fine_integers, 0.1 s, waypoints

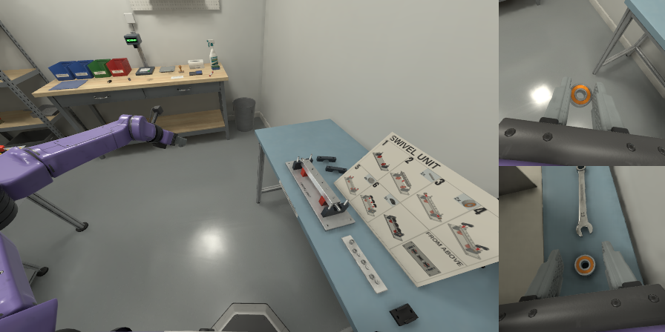R 442 -721 908, 70 20 -69, 27 -96 -1, 54. L 716 310 1048, 65 -28 -71, -40 -92 -1, 31. Base. Camera 132 1 1482, 71 1 -71, 1 -100 0
44237,-72073,90772,-27618,-3715,-11892,5356,71574,30971,104772,27102,-5745,11265,3058,0,0,0

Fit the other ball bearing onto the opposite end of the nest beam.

44372,-72009,88657,-27645,-3704,-11915,5356,71554,30972,104800,27129,-5675,11407,0,-11,0,0
